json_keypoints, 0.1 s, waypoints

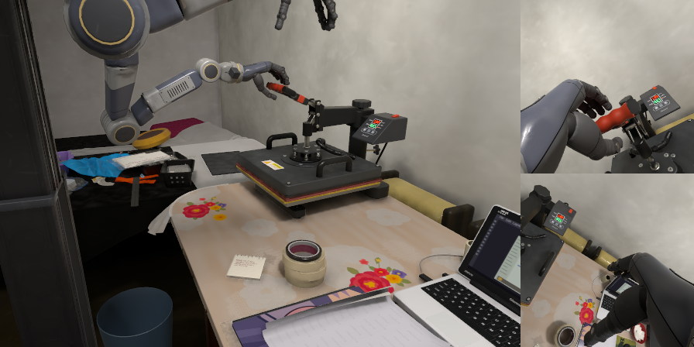R 490 63 1340, 0 0 -100, 100 0 0, 96, tips 15 -12 123, 21 106 124, 4 106 125, -13 107 122, -28 104 102. L 543 353 1154, 71 2 -70, -70 -11 -71, 45, tips 15 -17 124, 21 -77 125, 4 -77 125, -12 -78 122, -28 -79 109. Camera 105 -811 1327, 29 89 -35, 95 -31 0
{"right": {"points": [490.4, 63.3, 1460.4, 432.1, 63.1, 1340.6, 548.1, 63.1, 1340.3], "thumb": [14.9, -12.0, 123.1], "index": [21.1, 105.6, 124.2], "middle": [3.9, 106.3, 125.3], "ring": [-12.6, 106.7, 121.6], "little": [-28.2, 104.3, 102.2]}, "left": {"points": [458.2, 349.8, 1238.0, 520.5, 348.9, 1130.4, 566.1, 356.1, 1176.6], "thumb": [14.9, -16.6, 124.5], "index": [20.9, -76.9, 125.4], "middle": [4.1, -76.9, 125.4], "ring": [-12.4, -77.9, 121.7], "little": [-27.6, -79.3, 109.3]}}

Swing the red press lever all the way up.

{"right": {"points": [490.5, 63.0, 1460.1, 432.3, 62.9, 1340.2, 548.3, 62.9, 1340.0]}, "left": {"points": [459.4, 348.7, 1239.7, 525.1, 348.6, 1135.6, 563.0, 354.6, 1173.6], "thumb": [15.0, -22.3, 124.5], "index": [20.9, -70.1, 125.4], "middle": [4.1, -70.1, 125.4], "ring": [-12.4, -71.2, 121.7], "little": [-27.6, -72.6, 109.2]}}
